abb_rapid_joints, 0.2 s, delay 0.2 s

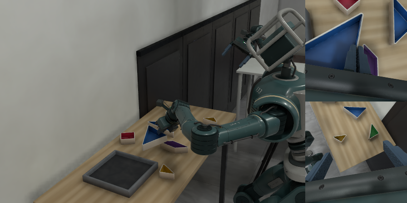R joints 10 70 51 116 -64 107 -40, 315 -380 322, 51 54 -67, 86 -36 36, 110. L joints 94 56 -96 116 -114 54 40, 523 160 114, 56 -31 -77, -49 -87 -1, 3. Torso joints 304. Base. Camera -2 1430 841, 37 -84 -39, -92 -39 -3
T_ROB_R: MoveAbsJ [10.4,70.1,50.6,116.0,-63.8,106.9,-40.1], vmax, fine, tool0;
T_ROB_R: g_MoveTo 110.0;
T_ROB_L: MoveAbsJ [93.9,55.8,-95.8,116.3,-113.6,54.0,39.8], vmax, fine, tool0;
T_ROB_L: g_MoveTo 3.3;
Set_torso [304.2];
Set_base [0.0,0.0,0.0];

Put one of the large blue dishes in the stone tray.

T_ROB_L: MoveAbsJ [91.1,65.4,-93.9,103.1,-89.2,47.7,-2.6], vmax, fine, tool0;
T_ROB_L: g_MoveTo 0.0;
Set_base [0.0,0.2,0.0];
